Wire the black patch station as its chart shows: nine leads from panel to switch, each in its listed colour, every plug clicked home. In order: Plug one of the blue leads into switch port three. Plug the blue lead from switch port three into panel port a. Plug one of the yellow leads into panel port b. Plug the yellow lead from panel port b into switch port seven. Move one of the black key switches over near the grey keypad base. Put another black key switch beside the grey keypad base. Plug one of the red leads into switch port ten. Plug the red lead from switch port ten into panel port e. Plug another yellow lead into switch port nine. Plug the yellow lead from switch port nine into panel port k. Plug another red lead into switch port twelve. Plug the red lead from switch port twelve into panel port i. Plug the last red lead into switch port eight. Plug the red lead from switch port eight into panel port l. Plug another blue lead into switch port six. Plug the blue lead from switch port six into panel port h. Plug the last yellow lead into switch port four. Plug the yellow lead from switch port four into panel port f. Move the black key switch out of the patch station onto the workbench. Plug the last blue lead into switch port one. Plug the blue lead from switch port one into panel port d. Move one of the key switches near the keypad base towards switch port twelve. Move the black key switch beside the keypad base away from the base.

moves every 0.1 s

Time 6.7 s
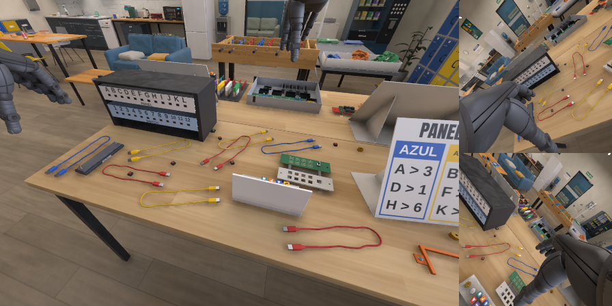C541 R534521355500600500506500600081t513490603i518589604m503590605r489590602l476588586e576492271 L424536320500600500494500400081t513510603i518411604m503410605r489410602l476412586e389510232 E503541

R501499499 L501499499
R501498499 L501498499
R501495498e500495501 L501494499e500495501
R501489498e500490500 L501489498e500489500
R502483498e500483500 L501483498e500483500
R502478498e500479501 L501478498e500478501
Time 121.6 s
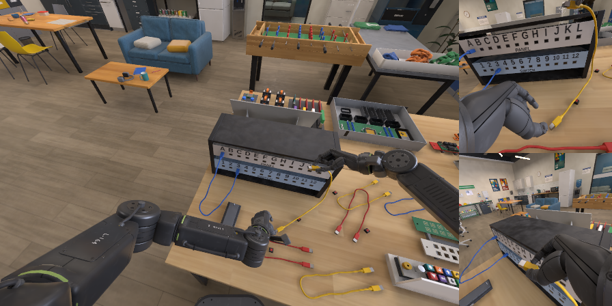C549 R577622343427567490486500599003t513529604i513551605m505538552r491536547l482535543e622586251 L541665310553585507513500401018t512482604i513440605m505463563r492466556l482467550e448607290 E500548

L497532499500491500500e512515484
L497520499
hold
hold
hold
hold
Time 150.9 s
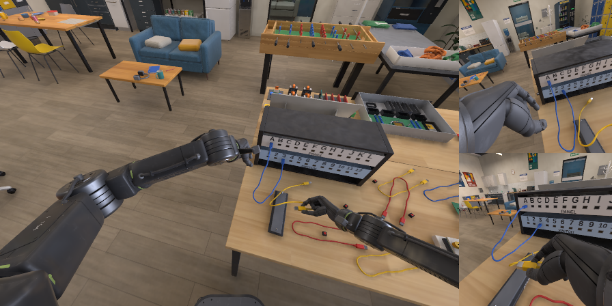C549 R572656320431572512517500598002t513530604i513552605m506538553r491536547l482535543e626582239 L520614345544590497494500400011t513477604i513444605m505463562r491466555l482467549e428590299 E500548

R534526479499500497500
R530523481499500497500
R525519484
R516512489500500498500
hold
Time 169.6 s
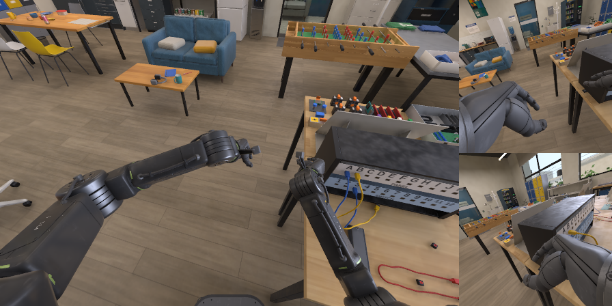C549 R572630356486558580599500517017t513519604i513560605m506536562r492534555l482532550e579625246 L520614343544590497494500400011t513477604i513444605m505463562r491466555l482467549e428590296 E500548

hold
hold
hold
hold
hold
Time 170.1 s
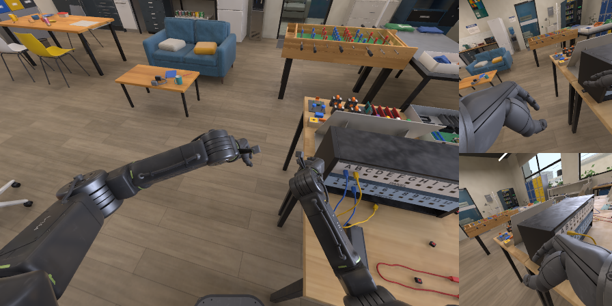C549 R572630358486557581598500517017t513519604i513560605m506536562r492534555l482532550e578625249 L520614345544590497494500400011t513477604i513444605m505463562r491466555l482467549e428590299 E500548

hold
hold
hold
hold
hold
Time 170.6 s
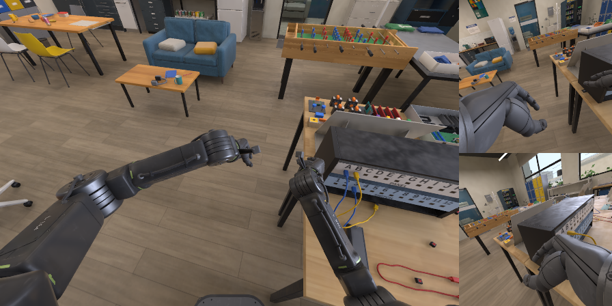C549 R572630358486557581599500517017t513519604i513560605m506536562r492534555l482532550e578625249 L520614344544590497494500400011t513477604i513444605m505463562r491466555l482467549e428590299 E500548

hold
R499502499 L499502499
R500508498e500509501 L499508498e500509500
R500517498e500518501 L499518498e500518500
R500526499e499525501 L500526499e501526500
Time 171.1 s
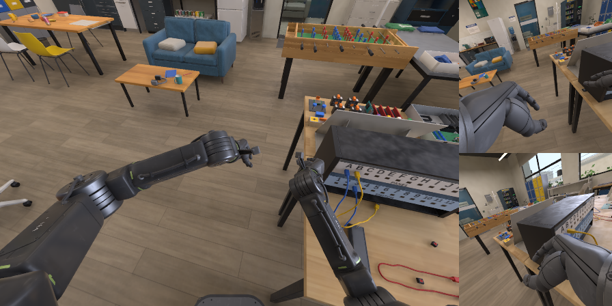C549 R572630357486557581598500517017t513519604i513560605m506536562r492534555l482532550e578625248 L520614344544590497494500400011t513477604i513444605m505463562r491466555l482467549e428590298 E500548

R499530500e498526500 L500530500e501528499
R499528499e499525500 L500528499e501527499
R499526499e500525500 L499526499e500526500
R500523498e500525501 L499524498e500525500
R500524499e500525501 L499524498e500525500
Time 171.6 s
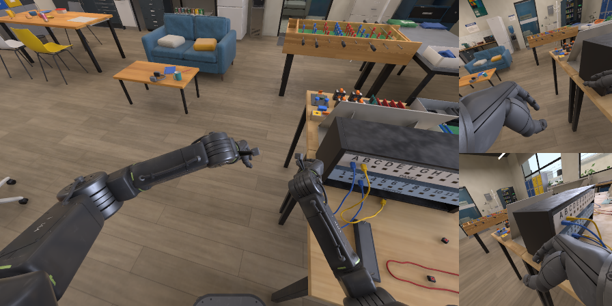C549 R572631357486557581598500517017t513519604i513560605m506536562r492534555l482532550e578625248 L520615344544590497494500400011t513477604i513444605m505463562r491466555l482467549e428591298 E500548

R500522499e500525502 L500523499e500524501
R499518499e501525503 L500518499e501522502
R499510499e501517503 L500510499
hold
hold
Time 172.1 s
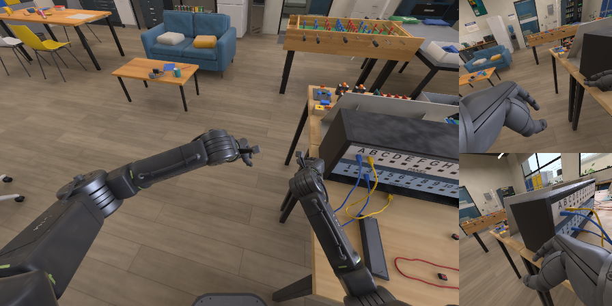C549 R572629357486557581599500517017t513519604i513560605m506536562r492534555l482532550e578625248 L520613344544590497494500400011t513477604i513444605m505463562r491466555l482467549e428590298 E500548

hold
hold
R500500499
R501500498
R505500491500502500500
